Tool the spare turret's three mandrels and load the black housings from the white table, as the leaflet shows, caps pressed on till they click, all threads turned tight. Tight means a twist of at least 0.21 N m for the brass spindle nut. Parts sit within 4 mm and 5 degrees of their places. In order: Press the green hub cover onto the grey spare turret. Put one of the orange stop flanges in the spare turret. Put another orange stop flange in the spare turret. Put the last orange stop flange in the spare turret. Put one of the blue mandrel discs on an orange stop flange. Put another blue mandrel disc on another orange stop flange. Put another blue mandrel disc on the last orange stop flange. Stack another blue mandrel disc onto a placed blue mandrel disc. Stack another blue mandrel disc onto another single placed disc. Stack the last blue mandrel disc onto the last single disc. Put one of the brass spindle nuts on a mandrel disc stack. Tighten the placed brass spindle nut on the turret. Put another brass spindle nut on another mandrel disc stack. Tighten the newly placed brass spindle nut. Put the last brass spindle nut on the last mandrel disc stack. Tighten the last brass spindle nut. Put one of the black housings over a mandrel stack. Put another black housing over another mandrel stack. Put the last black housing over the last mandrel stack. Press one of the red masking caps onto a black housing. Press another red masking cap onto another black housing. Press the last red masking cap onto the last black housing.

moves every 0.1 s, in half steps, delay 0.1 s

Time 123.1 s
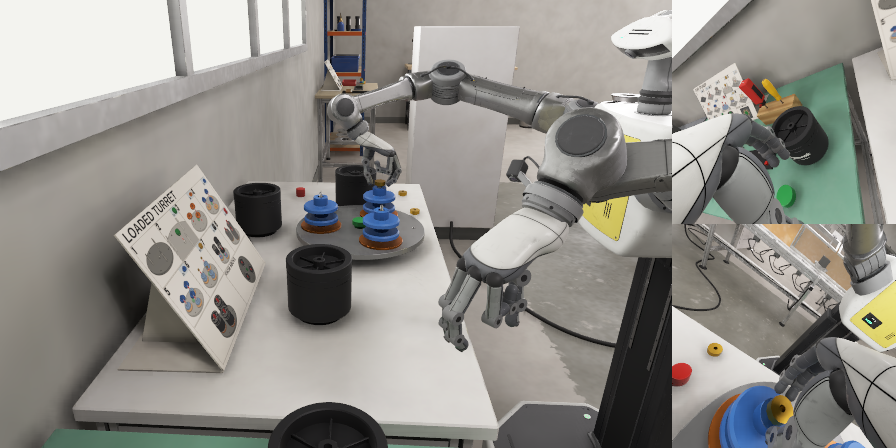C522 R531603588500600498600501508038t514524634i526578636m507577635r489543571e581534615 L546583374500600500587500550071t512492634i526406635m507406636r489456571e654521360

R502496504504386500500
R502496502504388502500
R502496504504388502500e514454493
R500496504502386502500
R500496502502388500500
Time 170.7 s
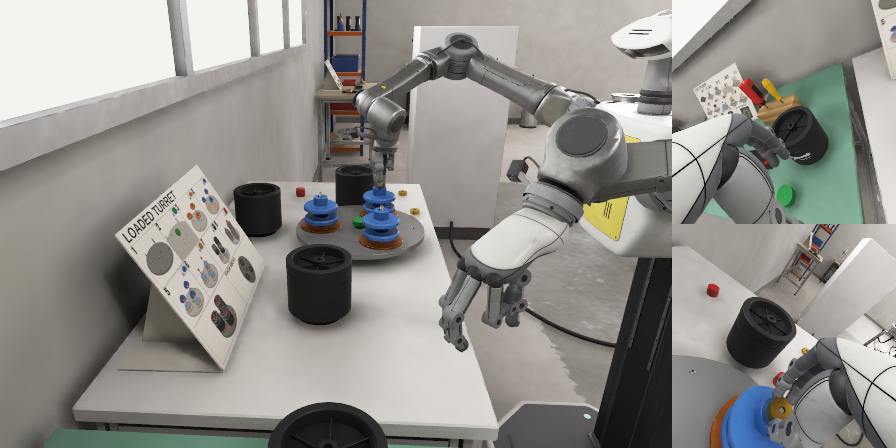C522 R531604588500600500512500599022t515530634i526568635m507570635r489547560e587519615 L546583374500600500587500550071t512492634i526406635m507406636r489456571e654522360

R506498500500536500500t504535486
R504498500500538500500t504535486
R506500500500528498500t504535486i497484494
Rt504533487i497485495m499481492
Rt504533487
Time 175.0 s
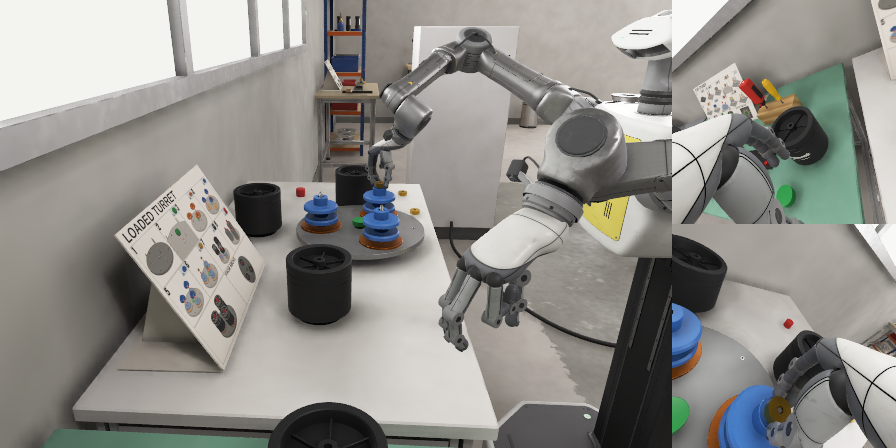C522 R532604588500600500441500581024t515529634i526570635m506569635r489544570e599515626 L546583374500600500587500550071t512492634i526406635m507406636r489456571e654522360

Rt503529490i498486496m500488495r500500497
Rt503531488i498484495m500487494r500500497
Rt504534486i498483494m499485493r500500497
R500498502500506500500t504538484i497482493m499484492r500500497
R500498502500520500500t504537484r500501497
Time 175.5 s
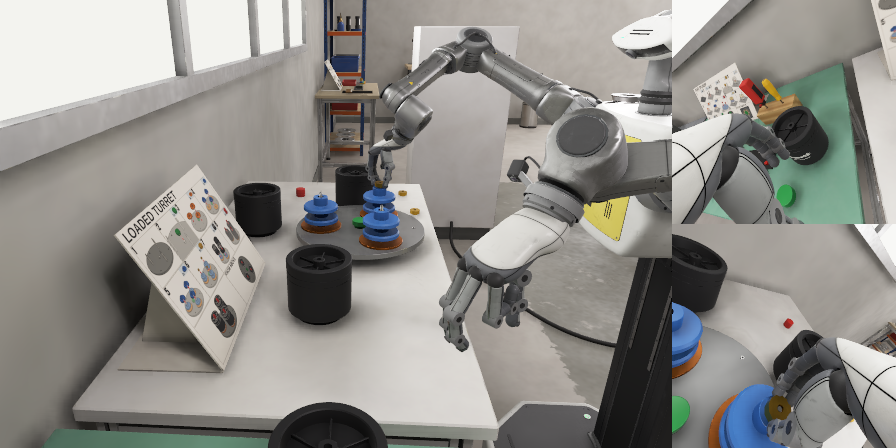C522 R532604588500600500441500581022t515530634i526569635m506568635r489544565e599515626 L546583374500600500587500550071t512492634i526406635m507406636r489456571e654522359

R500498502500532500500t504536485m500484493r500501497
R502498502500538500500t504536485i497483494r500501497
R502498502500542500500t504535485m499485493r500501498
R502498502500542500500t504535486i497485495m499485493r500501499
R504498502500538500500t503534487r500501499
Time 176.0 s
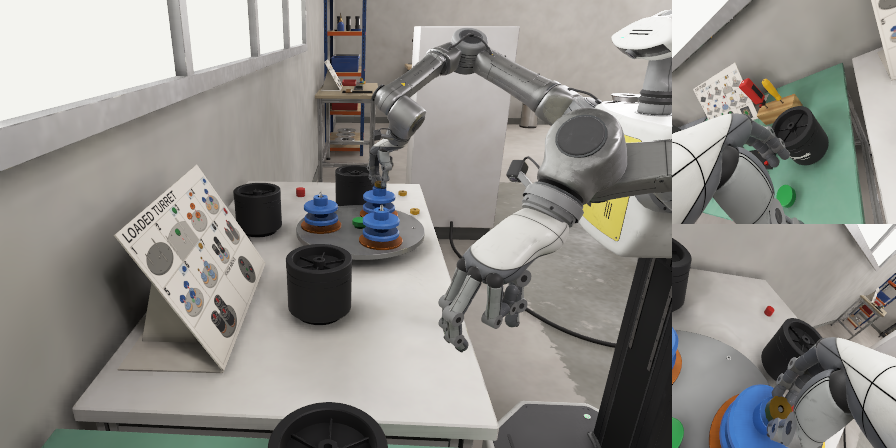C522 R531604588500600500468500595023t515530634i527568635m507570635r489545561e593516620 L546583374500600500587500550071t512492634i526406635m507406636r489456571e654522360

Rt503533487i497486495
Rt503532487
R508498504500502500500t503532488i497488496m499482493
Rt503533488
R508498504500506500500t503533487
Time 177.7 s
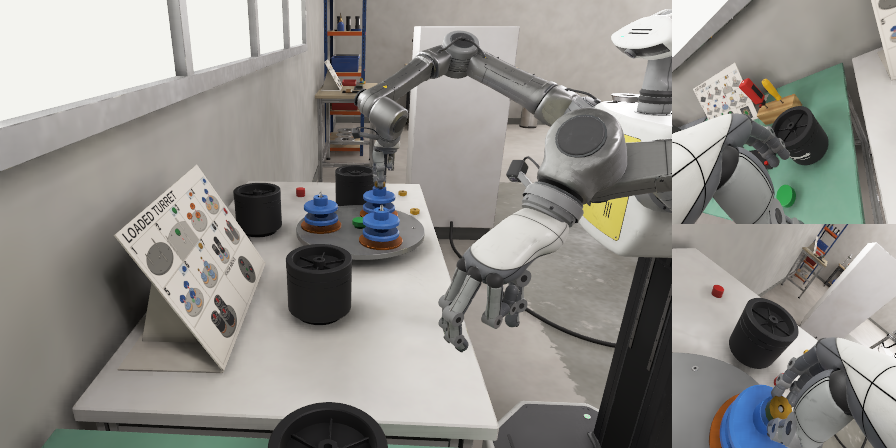C522 R532604588500600500506500600024t515530634i527570635m505570635r489546560e588518615 L546583374500600500587500550071t512492634i526406635m507406636r489456571e654521360

R506482504t500500499m500501500
R510464508500496500500i499500500m500501500
R521460521500488500500t500497500i500503500m500504500
R544488544500476500500t499494500i500507500m500507500r500498504
R563524565500466500500t499491500i499510500m501510500r500499506
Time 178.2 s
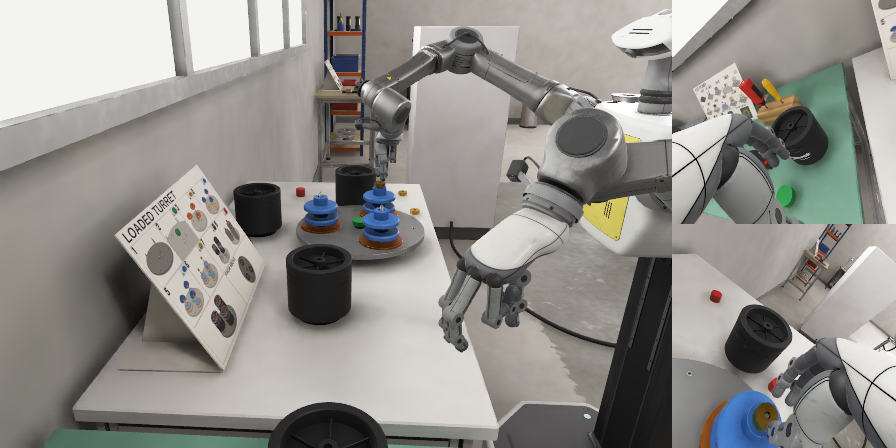C522 R535597591500600500501500600029t515527634i527572635m505573635r489546560e595514621 L546583374500600500587500550071t512492634i526406635m507406636r489456571e654521360

R573540574500462500500t498491500i499511500m501511500r500499506
R573542574500462500500t498490500i499511500m501511500r500499506
R573544574500460500500t499492500i499509500m500509500r500499505
R571544571500460500500m500504500
R569546569500464500500r500500502
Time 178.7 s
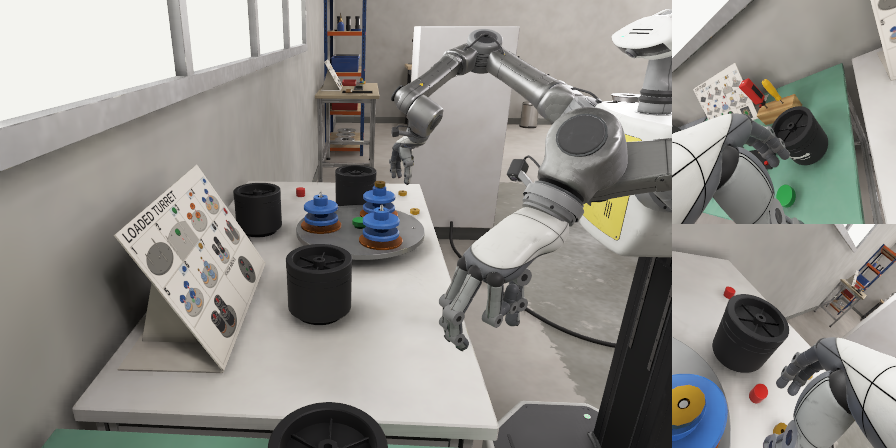C522 R553608609500600500466500594059t513514634i526589636m506589635r489544570e618519642 L546583374500600500587500550071t512492634i526406635m507406636r489456571e654522360

R561550561500468500500
R540552540500480500500e547520526
R519544517500490500500
R504524502
R502506500
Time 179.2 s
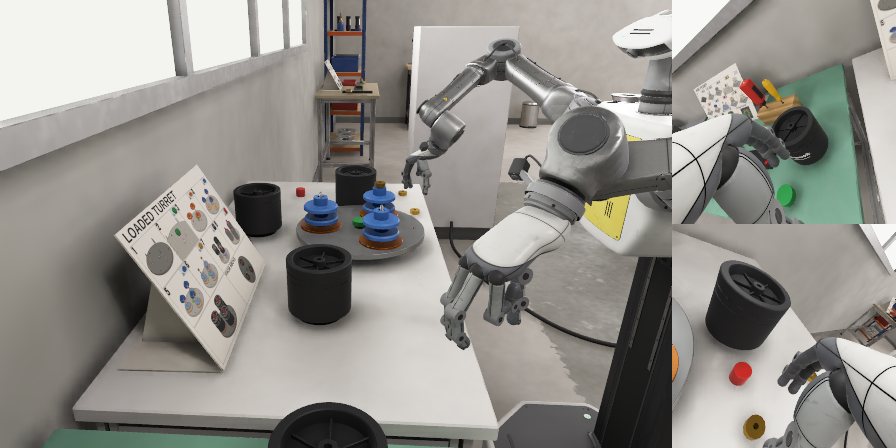C522 R563620620500600500447500585061t512512634i525590636m506589635r489544571e630524649 L546583374500600500587500550071t512492634i526406635m507406636r489456571e654522359

hold
hold
hold
R500520500t500501500
R500542500t501505500i500496500m500496500
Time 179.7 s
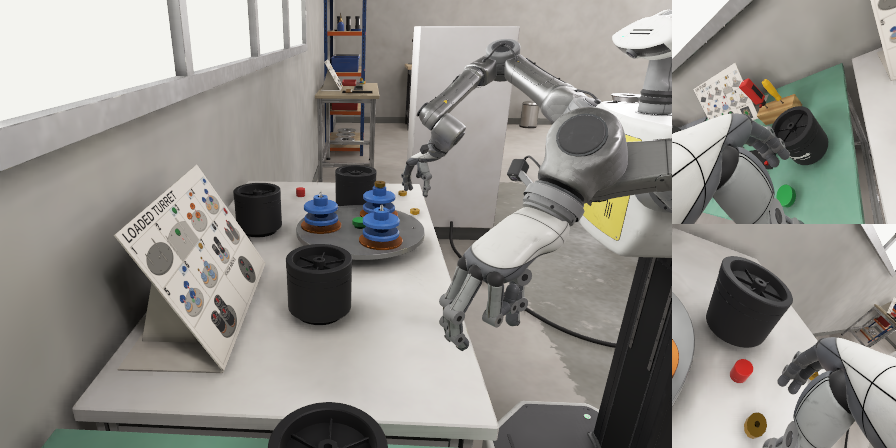C522 R563621620500600500448500585061t512512634i525590636m506589635r489544571e629524649 L546583374500600500587500550071t512492634i526406635m507406636r489456571e654522359

R500558500t501508500i500492500m500492500
R500562500t502510500i500490500m500490500
R502554500t502510500i500490500m500490500
R504538502t501509500i500490500m500490500
R504518500t501509500i500489500m500489500
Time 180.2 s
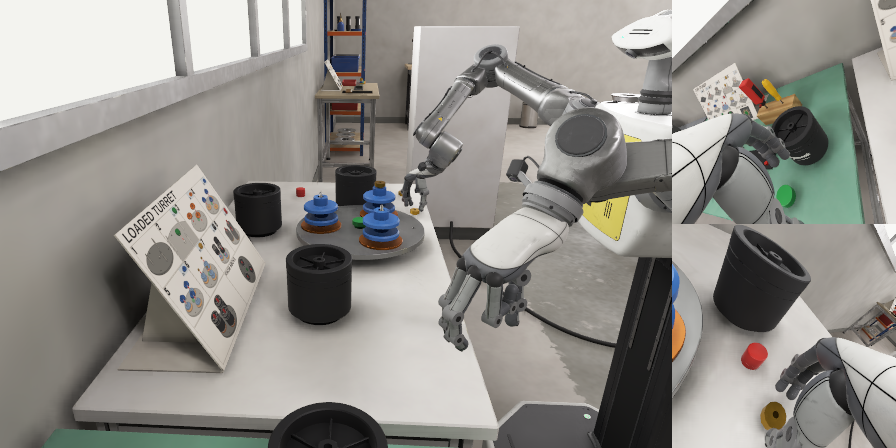C522 R563635620500600500448500585037t514525634i525577636m506577635r489544571e620529647 L546583374500600500587500550071t512492634i526406635m507406636r489456571e654522359

Rt501509500i500494500m500493500
R502500500t500501500i500494500m500498500
Rt500505498i500496498m500496498
Rt502520493i498489496m500489495r500500497
Rt504534487i497484494m500484493
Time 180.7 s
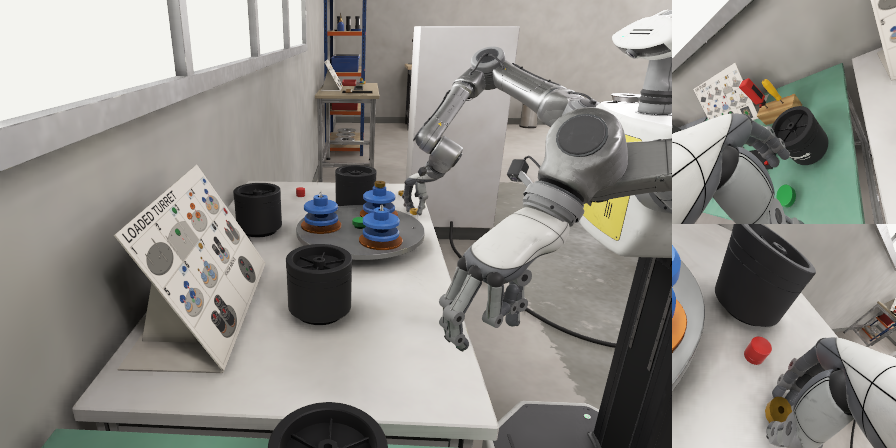C522 R563637620500600500448500585025t515529634i526569635m506570635r489544571e620530647 L546583374500600500587500550071t512492634i526406635m507406636r489456571e654522359

Rt504536486i497483494m499483493r500500497
Rt504535486i498482494m499482493r500500497
Rt504535486r500500497
R502494500t504534486r500500497
R500470500t503534486m500483492r500501497e510484498
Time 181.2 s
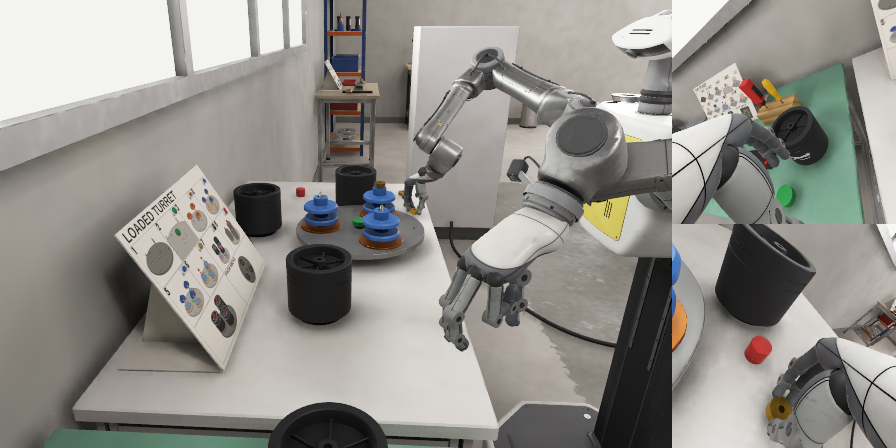C522 R563637620500600500448500585022t515531634i526569635m506569635r489544566e620530647 L546583374500600500587500550071t512492634i526406635m507406636r489456571e654522359

R500442498t503533487r500501497e526472501
R498416490500496500500t503532487i497484494m500484492r500501497
R495402482500492500500t503531488i497484495m499484493
R488400465500488500500t503530488i497485495m499485493r500501498
R480408451500482500500t503530489
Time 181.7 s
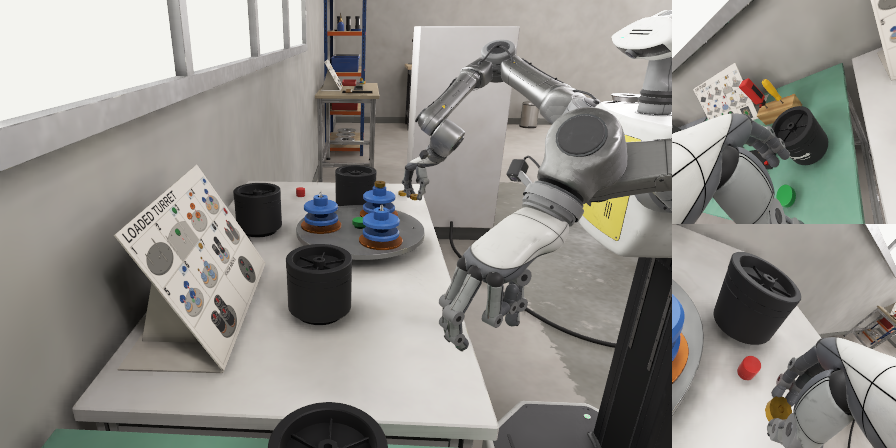C522 R562618617500600500445500583022t515531634i527569635m506569635r489545561e629522648 L546583374500600500587500550071t512492634i526406635m507406636r489456571e654522359

R471424433500474500500t503529489m500485494r500501499
R466438420500470500500t503529489e465466470
R462452410500466500500t503529490e450464462
R462464406500464500500t503528490
R463472404500464500500t503528490i497486495
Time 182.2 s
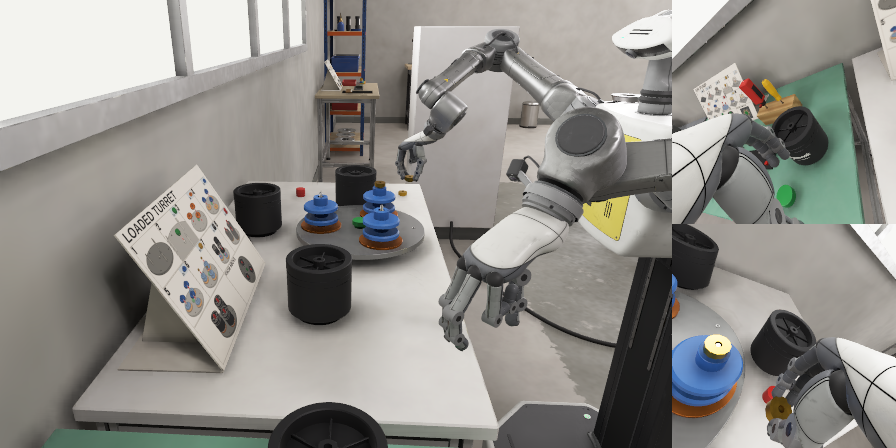C522 R553602597500600500425500567022t515531634i527569635m506570635r489546560e621514641 L546583374500600500587500550071t512492634i526406635m507406636r489456571e654522359

R461476404498464500500t503528490m500486494
R461476404498464500500t503528490
R461476404498464500500t503528490e448482451
R461476404498462502500t503528490e452482450
R461476404498462502500t503528490e452488450
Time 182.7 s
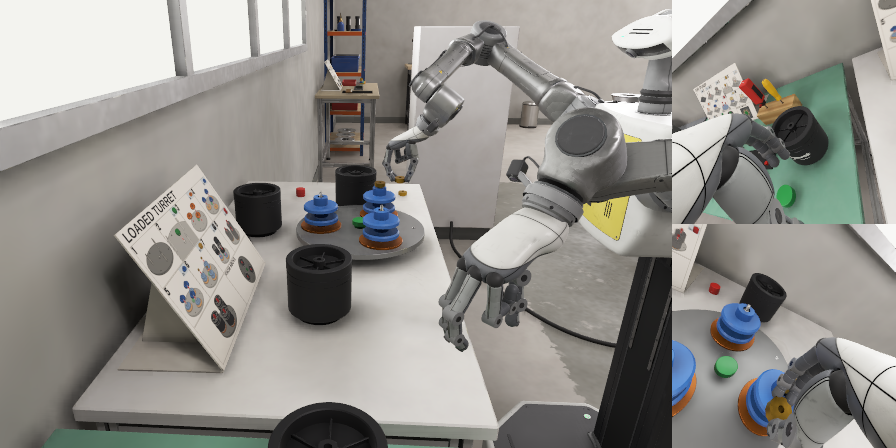C522 R542596572501600501408500539023t515531634i526569635m507570635r489546560e606509628 L546583374500600500587500550071t512492634i526406635m507406636r489456571e654522359

R461476404498462502500t503528490e452492450
R461476404498464502500t503528490
R460480406498464502500t503528490
R464490414498466500500t503528489
R475512443498478500500t503528489
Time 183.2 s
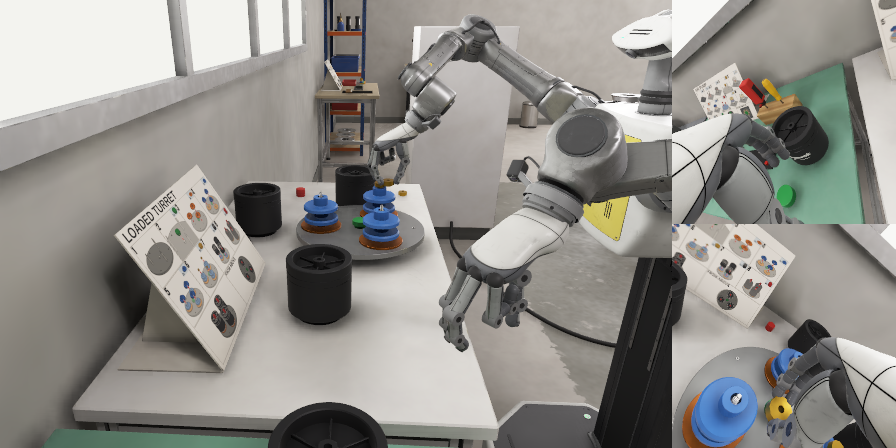C522 R532590546500600501400500507023t515531634i526569635m507570635r489546560e594508615 L546583374500600500587500550071t512492634i526406635m507406636r489456571e654522360

R487530473498490502500t503528489i497485495
R496524494t503530489m499485493
R502510502498498502500t503531489i497484495m499484493
Rt503531488i497484494
Rt503531488
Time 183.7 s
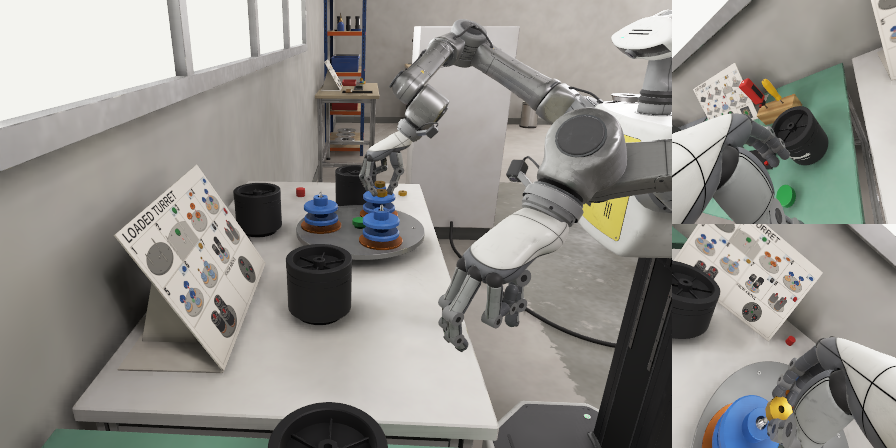C522 R529595540500600500400500499022t515531633i526569635m506570635r489546560e591510613 L546583374500600500587500550071t512492634i526406635m507406636r489456571e654522360

R502500502t503530489
R504514502498500500500t503530489
R506528500t503531489
R506530500t503531488
R504524502t503531488e488508489
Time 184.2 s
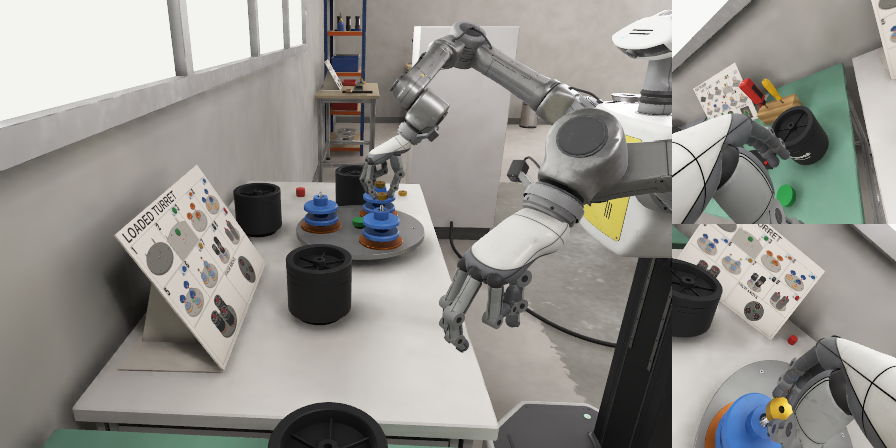C522 R529598540500600500400500499022t515530634i525569635m506569635r489546560e589513613 L546583374500600500587500550071t512492634i526406635m507406636r489456571e654522360

R502518502t503531488
R502514502t503531488
Rt503531488
Rt503531488
R504500500t503531488
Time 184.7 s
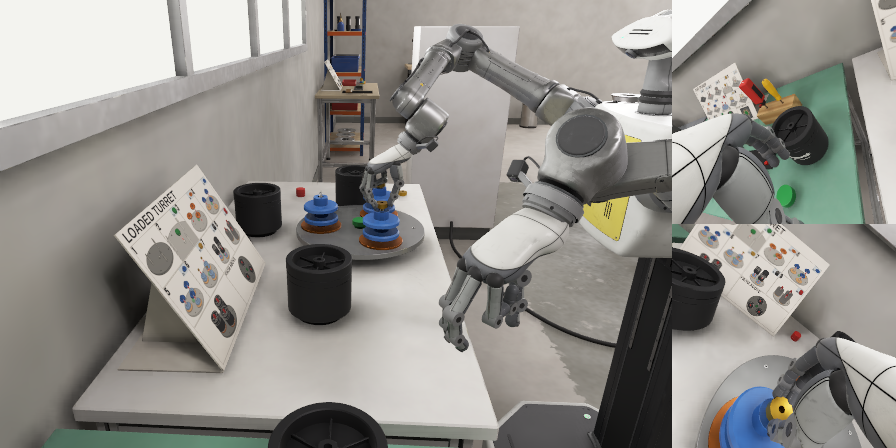C522 R529602540500600500400500499022t515531634i525569635m506569635r489546560e588513612 L546583374500600500587500550071t512492634i526406635m507406636r489456571e654522360

Rt503531488m500484493
R502500500500504500500t503531488
R502500500500524500500t503531488
R502500500500548500500t503532488
R502500500500578500500t503532488
R500500500500602500500t503532488e457492404
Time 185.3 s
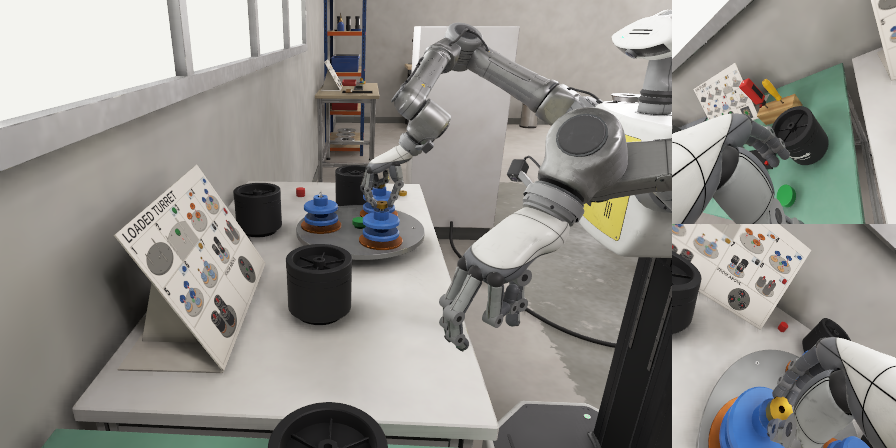C522 R529602540500600499405500530022t515530634i525569635m506569635r489546560e584512604 L546583374500600500587500550071t512492634i526406635m507406636r489456571e654522360

R500500500500614498500t502531488
R500500500502616498500t502532488i498484495
R500500500502616498500t502531488
R500500502502618500500t502532488e464534424
R500500502500616500500t502531488
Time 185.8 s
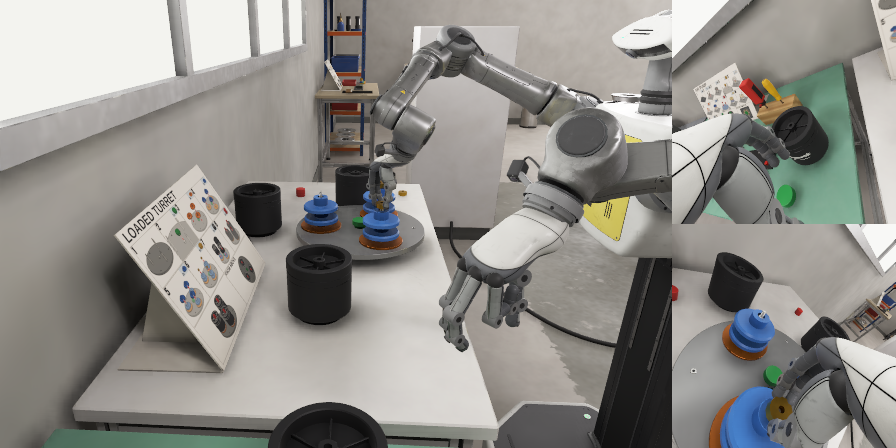C522 R529602540500600499478501597022t515530634i526568635m506569635r489546560e574516583 L546583374500600500587500550071t512492634i526406635m507406636r489456571e654522360

R500500502500616500500t502531488i497485495e472544451
R500500504500616498500t502530489m500485493e478538457
R500500504500616498500t502530489
R502500502500616500500t502530489i497485495
R502500504500616500500t502529489
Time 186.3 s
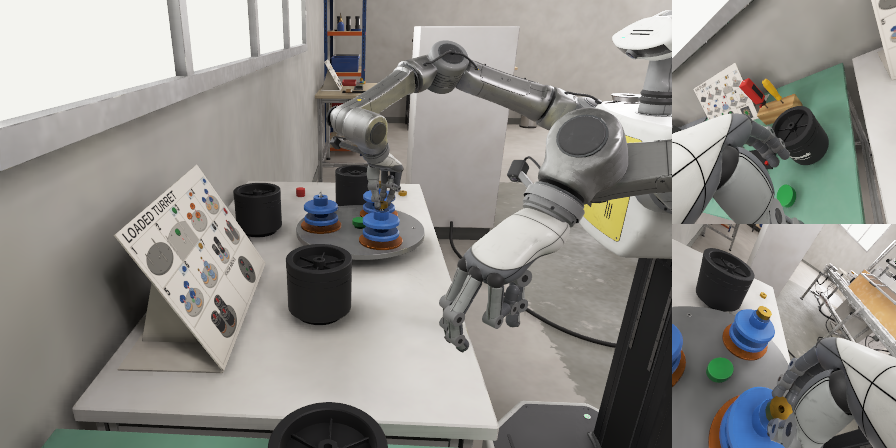C522 R529603540500600500572500569023t515531634i526569635m507570635r489546560e569526576 L546583374500600500587500550071t512492634i526406635m507406636r489456571e654522360

R502500504498616500500t502529490e492542536
R502498504498616500500t502529490
R502498504498616500500t502529490
R504500504498616500500t502529490
R504500504498616500500t502529489m499485494
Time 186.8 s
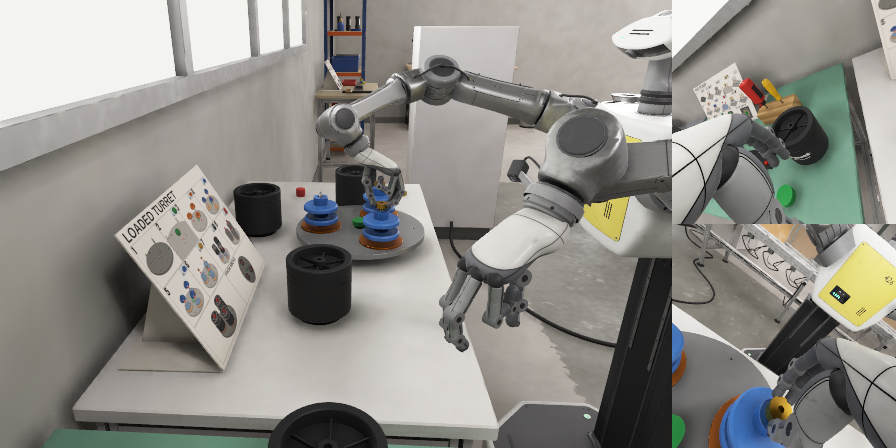C522 R529603540500600501596501473023t515530634i526569635m507570635r489546560e570533591 L546583374500600500587500550071t512492634i526406635m507406636r489456571e654522360

R504498504498618500500t502529489i497486495
R504498504496618500500t502529489
R504498504496616502500t502530489i498485495
R504498502498616502500t503530489
R504498502498618500500t503530488m499484493e561454563
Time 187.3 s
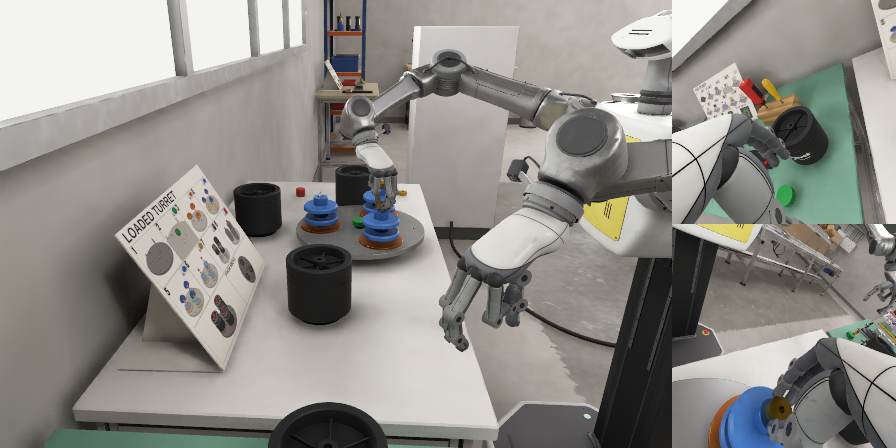C522 R529603540500600501525502403023t515530634i526568635m507570635r489546560e583528615 L546583374500600500587500550071t512492634i526406635m507406636r489456571e654522360

R504498502496618500500t503530489
R506498500496612502500t503530489
R506498500498592502500t503530489m499485494
R504498500498568502500t503530489
R504498500500538502500t503529489
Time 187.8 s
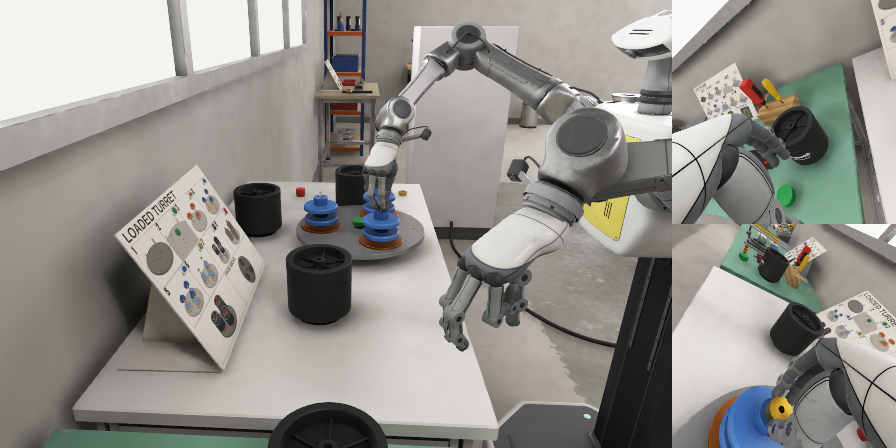C522 R529603540500600500442500419022t515530634i526568635m506570635r489546560e594509616 L546583374500600500587500550071t512492634i526406635m507406636r489456571e654522360

Rt503529489
R504498502500502500500t503529489
R504498502t503529489i497486495
Rt502522493i497489497m500489496
R502498502500494500500t500508498i499496499m500496499
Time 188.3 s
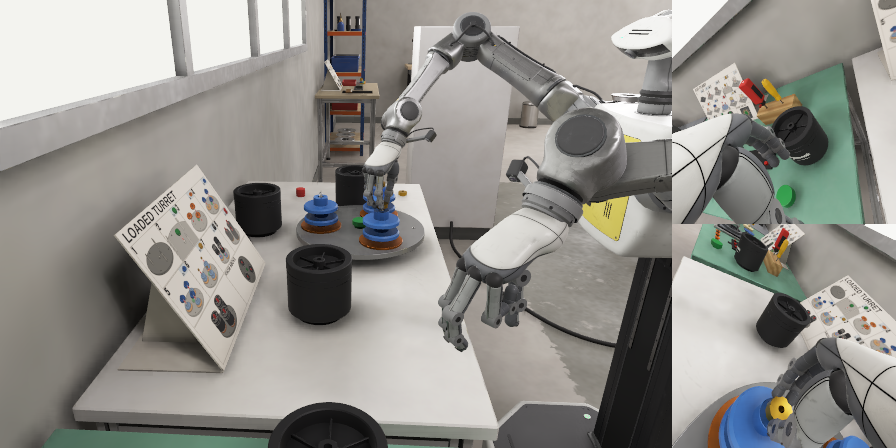C522 R529603540500600500437500423023t515530634i526569635m506570635r489546560e595506614 L546583374500600500587500550071t512492634i526406635m507406636r489456571e654522360

R500498502500486500500t500499500i501500500m500500499
R500498502500470500500i501500500m500501500
R502500504500450500500i500501500
R500500506500422500500t500500499m500501500
R500500504500400500500t500498500i500503500m500503500
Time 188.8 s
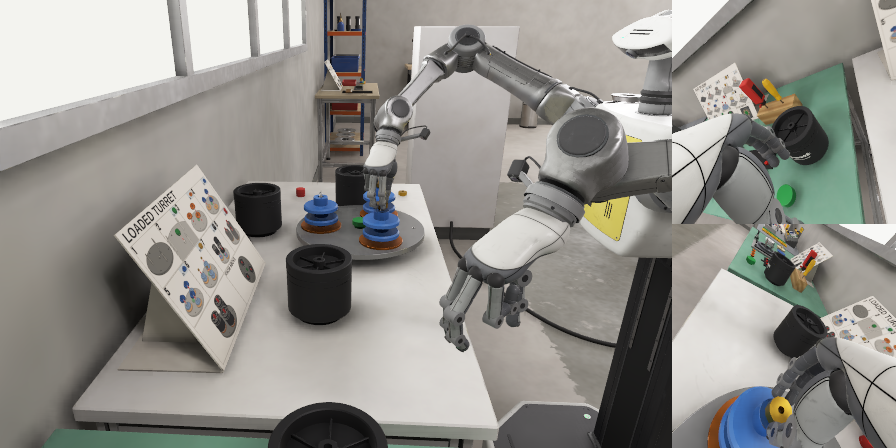C522 R529603540500600501469501405028t515528634i527571636m506572636r489546560e591519620 L546583374500600500587500550071t512492634i526406635m507406636r489456571e654522359

R502500502498388500500t499494500i500507499m500507499r500499503e443572471
R502498502498388498500t499496501i499508499m500506500r500498506
R502498500500386498500i499504500m500503500r500497507
R502500500502386500500r500499506
R502500500502386500500r500500505
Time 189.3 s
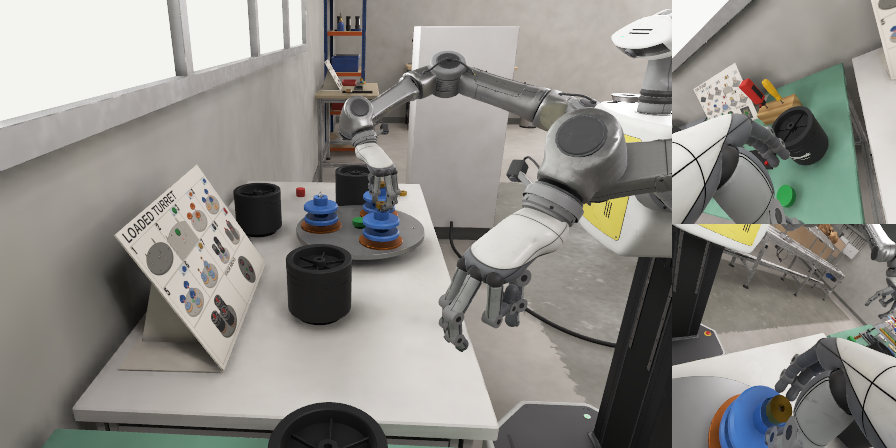C522 R529603541499600499565500424039t514523634i526578635m506578635r489543568e577533607 L546583374500600500587500550071t512492634i526406635m507406636r489456571e654521360

R502498500502388500500r500500503
R502498500502386500500r500500502e461506394
R502498500504386500500
R502496500504386500500
R502496500504388500500
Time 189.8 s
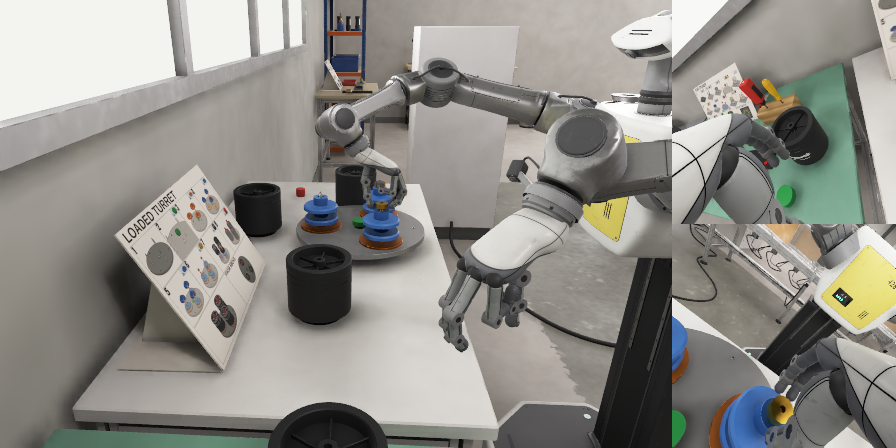C522 R529603541500600498599500516038t514523634i526578636m506578635r489544571e568534585 L546583374500600500587500550071t512492634i526406635m507406636r489456571e654522360

R502498500504388502500e499462438
R502498500504386502500e511438442
R502496502504386502500
R502496502504386502500
R502496502502386502500
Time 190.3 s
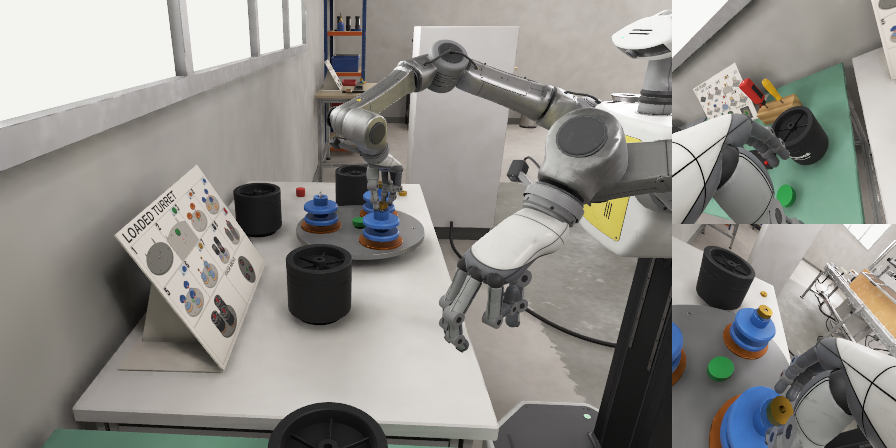C522 R529603540500600499539501592038t514523634i526578636m506578635r489544571e571520576 L546583374500600500587500550071t512492634i526406635m507406636r489456571e654522360

R502496502500386502500e527446517
R502496502500386502500e526458537
R504496500502386502500
R502496500500386502500
R502496500500386502500
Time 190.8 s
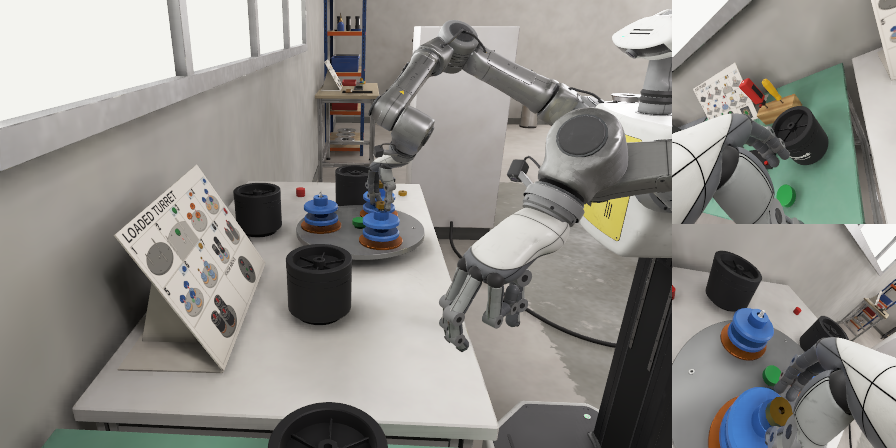C522 R529603540501600500441500581038t514523634i526578636m506578635r489544571e578510587 L546583374500600500587500550071t512492634i526406635m507406636r489456571e654522360

R504498502498386502500
R504498502498386502500
R504498502498388502500e543516600
R504498504498392502500
R504498502498408500500
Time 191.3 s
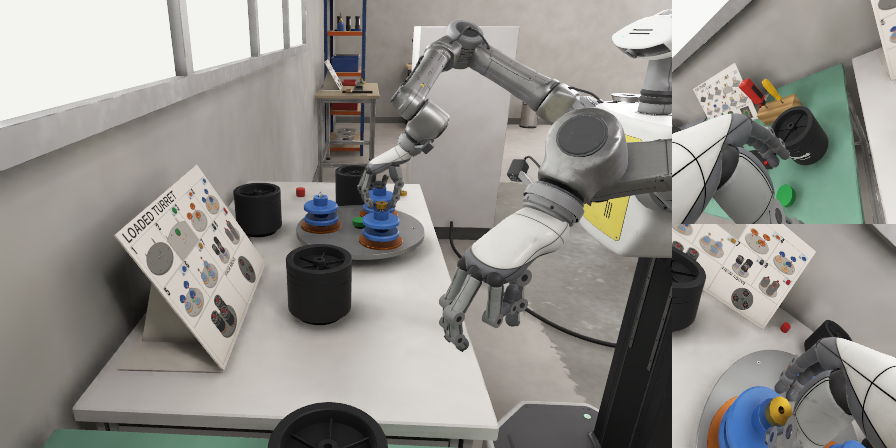C522 R529603540500600501400501493038t514523634i526578636m506578635r489544571e589512612 L546583374500600500587500550071t512492634i526406635m507406636r489456571e654522360

R502498502496432500500
R500496502496464502500
R500496502496488502500
R504498500
hold
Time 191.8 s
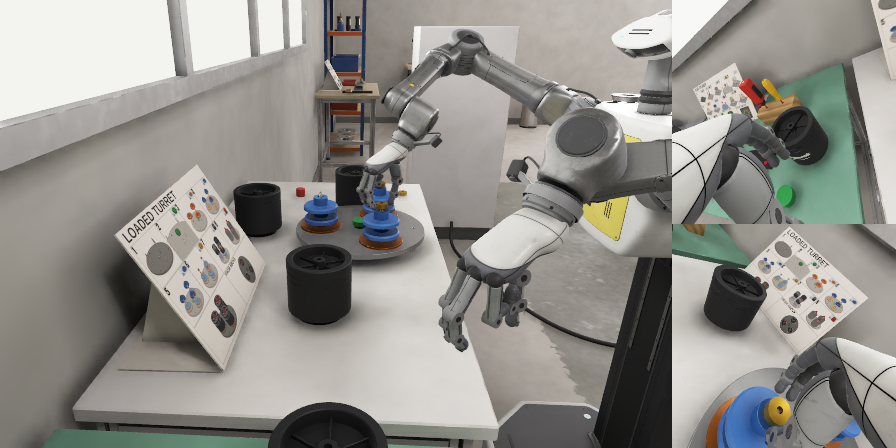C522 R529602540500600500407500462038t514523634i526578636m506578635r489544571e592516619 L546583374500600500587500550071t512492634i526406635m507406636r489456571e654522360

hold
R502500504
R502500504
R502500504
hold
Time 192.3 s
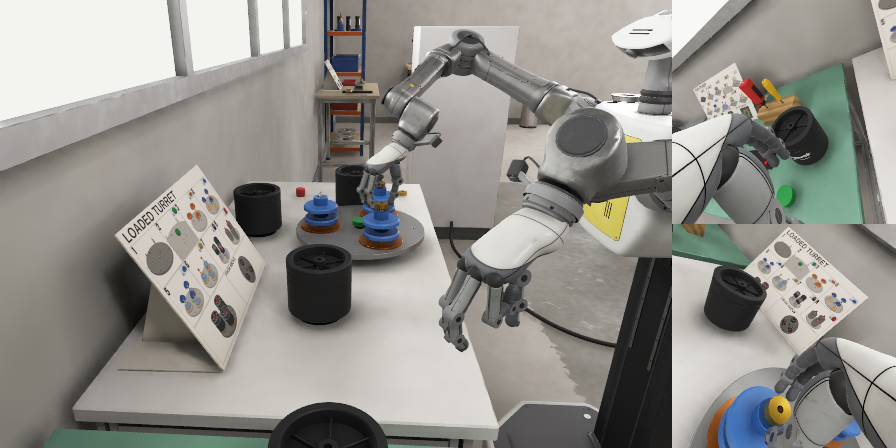C522 R529603541500600500407500462038t514523634i526578636m506578635r489544571e592517620 L546583374500600500587500550071t512492634i526406635m507406636r489456571e654522360

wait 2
R502498502500506500500t501505500i500496500m500497500
R502498502500512500500t501506500i500495500m500495500
R502498502500512500500t501506500i500494500
R504498502500510500500t501505500i500494500m500495500e495490486
R502498502500512500500t500500499m500495500
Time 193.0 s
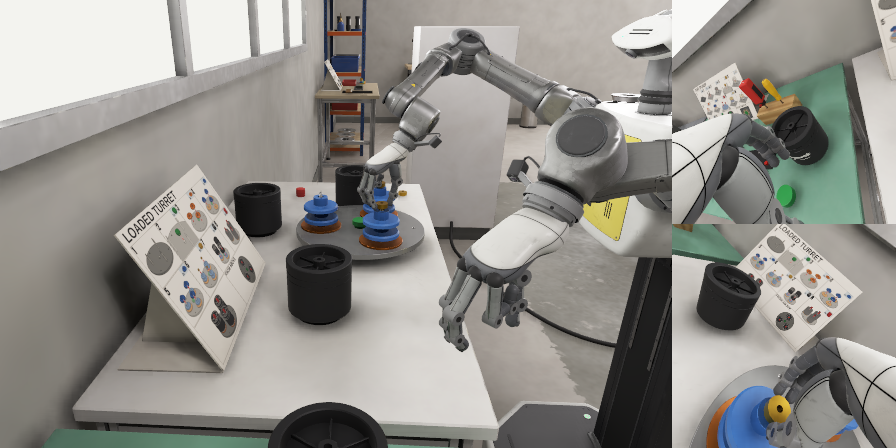C522 R529603541500600499405500469028t515528635i526572636m506573635r489544571e592515618 L546583374500600500587500550071t512492634i526406635m507406636r489456571e654522360

R502498500500516500500t501506498i499497499m500498499
R502500500500532500500t502518495i499492497m500495497r500500498
R502500502500552500500t503528491i498488496m500491496r500500497
R502498500502578500500t503529490i498487496m500491496r500500497
R500498500502600500500t503528490r500500497e459478404
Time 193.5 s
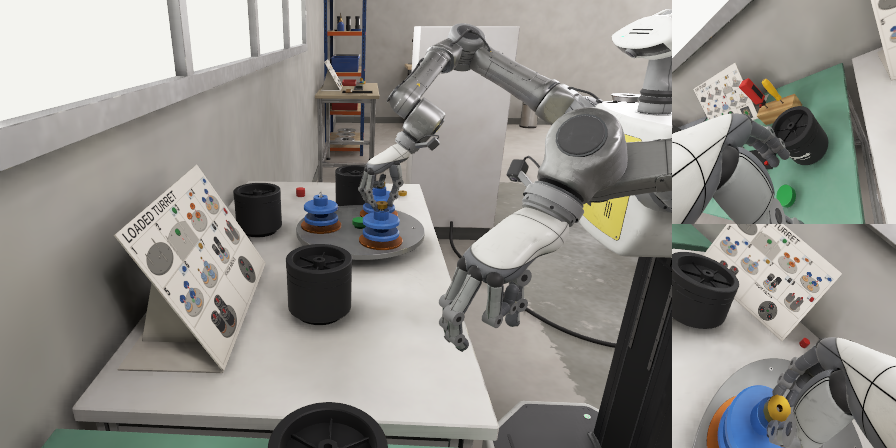C522 R529603541501600499400500499023t515530634i526570635m506569634r489544569e588511610 L546583374500600500587500550071t512492634i526406635m507406636r489456571e654521359

R500498500502612500500t502526491m500493497r500500497
R498498500502614500500t502525492i498488496m500494498r500500497
R498498500502614500500t502524492m500495498r500500497
R498498502502614500500t502523493i498490497m500495499r500501497e460520410
R496498502502614500500t502522494m500496499r500501497
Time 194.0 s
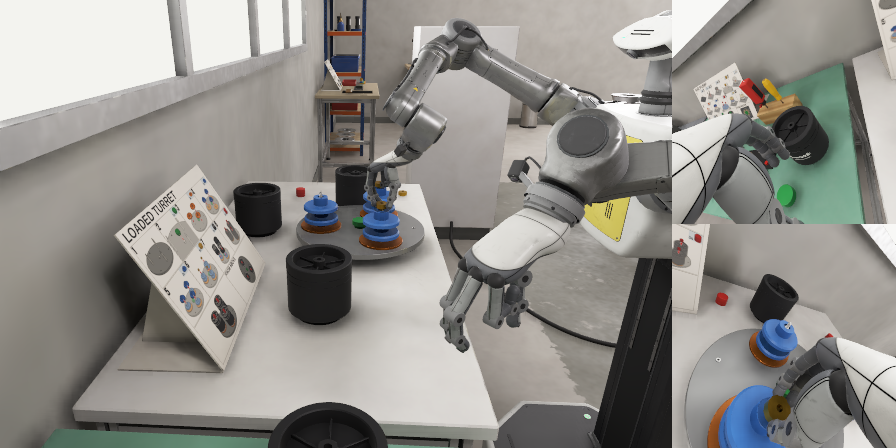C522 R529603541500600499445501583023t515530634i526570635m506568634r489544564e577512586 L546583374500600500587500550071t512492634i526406635m507406636r489456571e654522359

R496498504502614500500t502521494i499491498
R496498504500614498500t501520494i499492498m500497499r500501498
R496500506500614500500t501519495
R498500506500614500500t501518495i499493498m500497499r500501499
R498500508500614500500t501517495e480550495
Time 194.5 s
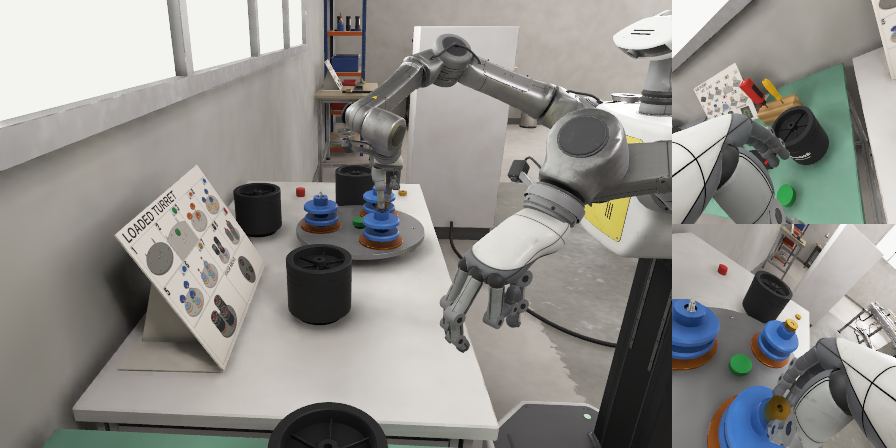C522 R529603540500600500542501591024t515530634i525570635m506569634r489546561e570524577 L546583374500600500587500550071t512492634i526406635m507406636r489456571e654522359

R498500508500614500500t501517495
R500498510500614500500t501516496r500501500
R500500510498614500500t501517495i499491497
R500500510498614500500t501517495
R502498510498616500500t501517495e514516575
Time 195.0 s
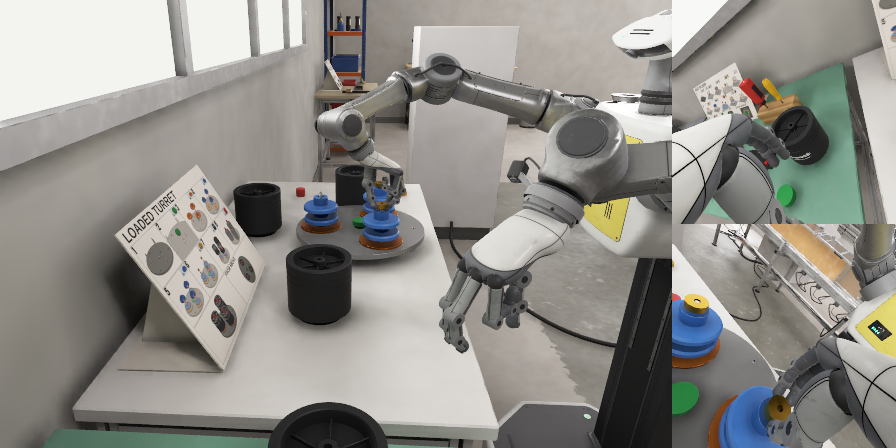C522 R529603540500600500599500512024t515530634i526571635m506570634r489547560e568533586 L546583374500600500587500550071t512492634i526406635m507406636r489456571e654522359

R504500510498616500500t501518495i498490497m500495498e524504585
R504498510498614500500t501519494e536494594
R504498510496614500500t501520494i498489497e543488596
R506498508496614500500t501520494m501494498
R506498508498614500500t501520494i498488497
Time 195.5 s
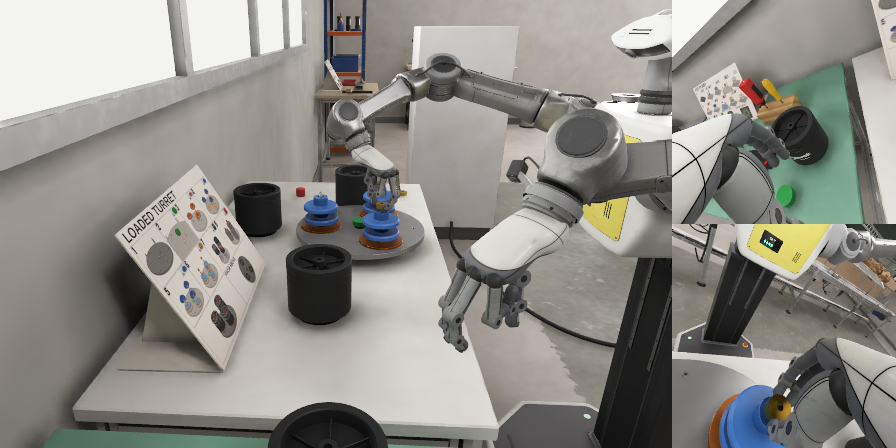C522 R528603540500600501561501421023t515531634i526572635m506570634r489547560e578530608 L546583374500600500587500550071t512492634i526406635m507406636r489456571e654521360

R506498506498614502500t501520494
R508498504498612502500t500520494
R508498504496592502500t500519494
R506498504496568502500t500519494
R506498502498536502500t500518494
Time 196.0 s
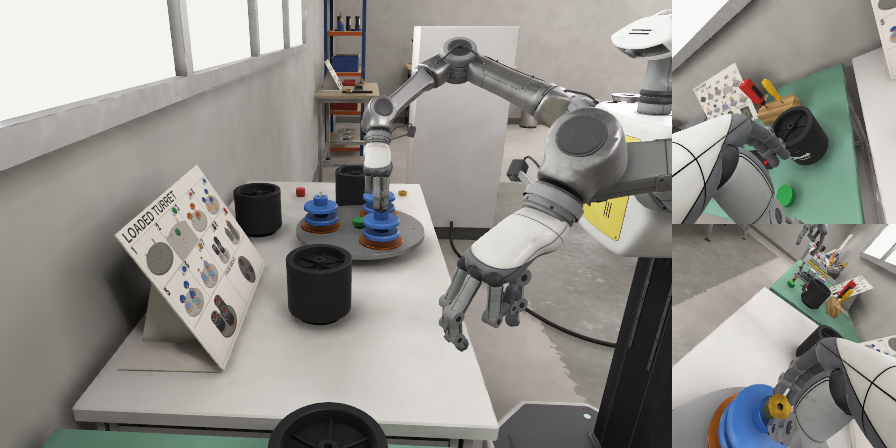C522 R529603541500600500474500403023t515532634i526572636m507570634r489547560e591519620 L546583374500600500587500550071t512492634i526406635m507406636r489456571e654521360

R506498502498514500500t500518495
Rt500518495
Rt500518495
Rt500513496i499491497m500495498
R506498502500494500500t500505499i500497499m500498499
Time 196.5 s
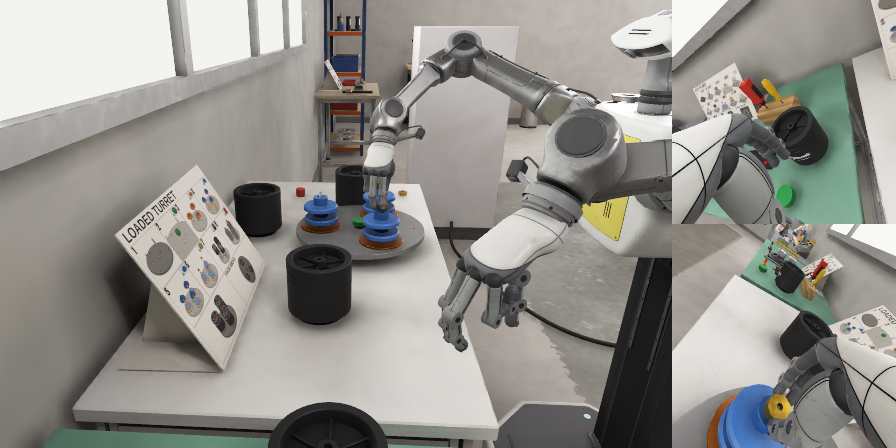C522 R529603541500600499464499407023t515532634i526572636m507570634r489547560e592518621 L546583374500600500587500550071t512492634i526406635m507406636r489456571e654521360

R506498502500486500500t500499500i500501500m500501500
R504498500500468500500
R504498502500448500500t500499500
R504500502500420500500i500501500m500501500e457546474
R502500502500398500500t500498500i500502500m500502500
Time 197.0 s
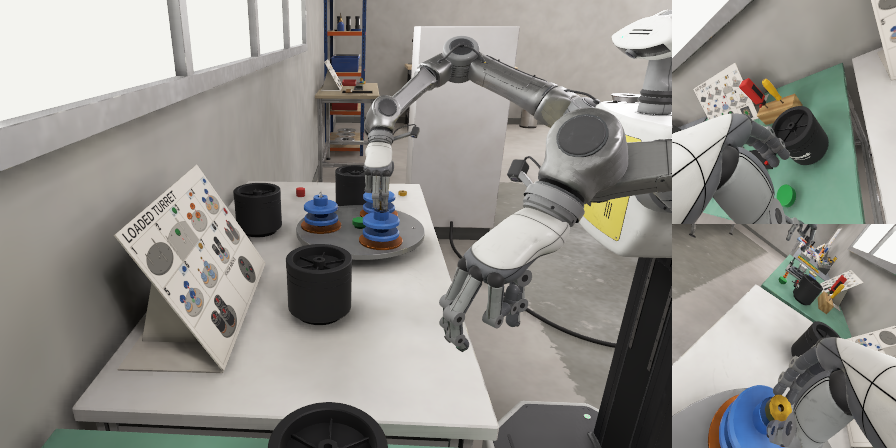C522 R529603541500600500492500400028t515530634i526574636m507573635r489547560e587525619 L546583374500600500587500550071t512492634i526406635m507406636r489456571e654521360

R500500502500388500500i500502500
R500500502500386500500
R502500502502386500500
R502498502502386500500m500499499
R502496500502386500500e457508392
